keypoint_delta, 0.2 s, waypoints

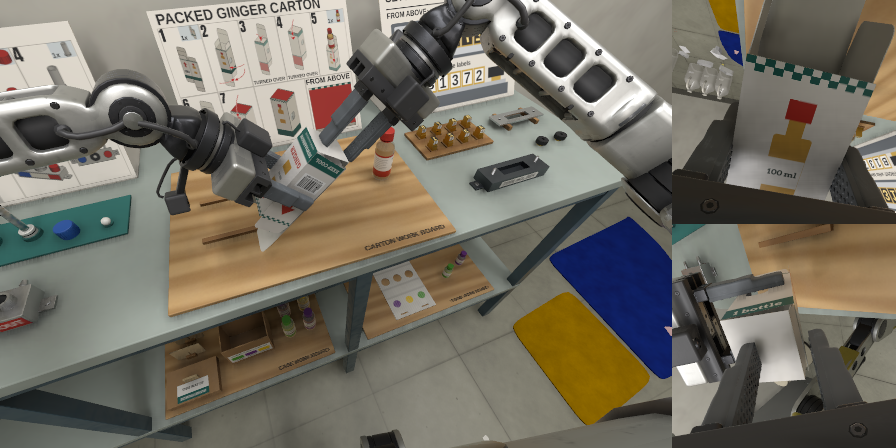R 7 236 330, -67 71 -22, 68 70 22, 37. L -56 296 310, 67 71 22, -31 0 95, 55. Base. Head -9 51. Camera 451, 0 78 63, 100 0 0

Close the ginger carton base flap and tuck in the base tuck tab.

R509512502498498500498498500 L501500501502500490496501509 B500500500 E500499
